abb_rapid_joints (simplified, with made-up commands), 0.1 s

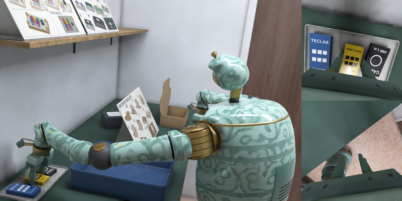R joints 93 63 -78 127 127 -117 93, 420 -264 908, 1 1 -100, 16 -99 0, 40. L joints 79 49 -54 47 92 -99 53, 624 547 838, 16 11 -98, 50 -87 -2, 49. Torso joints 235. Base. Camera -406 1004 1499, 66 -70 -27, -71 -70 8
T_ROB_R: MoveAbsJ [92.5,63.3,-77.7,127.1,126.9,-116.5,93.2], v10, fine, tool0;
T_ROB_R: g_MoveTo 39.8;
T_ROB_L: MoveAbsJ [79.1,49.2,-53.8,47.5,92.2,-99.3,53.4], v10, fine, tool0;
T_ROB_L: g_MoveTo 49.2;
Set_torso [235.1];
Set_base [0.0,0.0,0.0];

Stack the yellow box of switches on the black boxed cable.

T_ROB_R: MoveAbsJ [92.6,63.1,-77.7,126.9,127.0,-116.6,93.3], v10, fine, tool0;
T_ROB_L: MoveAbsJ [79.0,49.0,-53.8,46.9,91.9,-98.7,52.8], v30, fine, tool0;
T_ROB_L: g_MoveTo 10.7;
Set_base [-0.1,0.0,0.0];
